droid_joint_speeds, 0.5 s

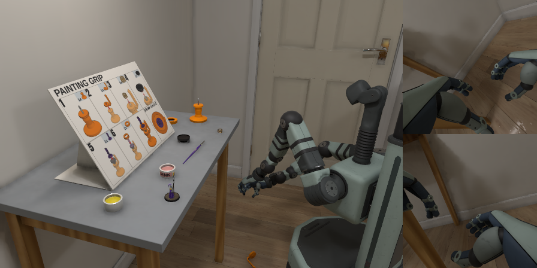R joints 80 12 53 75 -20 0 -16, 526 140 308, -25 87 -42, 96 27 -1, 48, tips 13 9 105, 18 70 106, 3 70 105, -10 70 102. L joints 140 -7 13 123 24 10 42, 479 185 366, -2 -7 -100, -87 -50 5, 71, tips 12 5 104, 20 -80 106, 5 -78 105, -9 -33 56. Torso joints 176. Base. Camera -467 1133 1258, 76 -52 -40, -56 -83 0

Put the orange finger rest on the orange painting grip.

[0.00, 0.00, 0.00, 0.00, 0.00, 0.00, 0.00, 0.40, 0.000, 0.000, 0.000, 0.000, 0.000, 0.000, 0.000, 0.000, 0.000, 0.000, 0.000, 0.000, -0.60, 0.73, -0.44, -0.06, -1.04, 0.65, -1.44, 0.47, 0.000, -0.017, -0.001, 0.000, 0.032, -0.001, 0.000, 0.023, -0.001, 0.000, 0.000, 0.000, 0.000, 0.000, 0.000, 0.000]
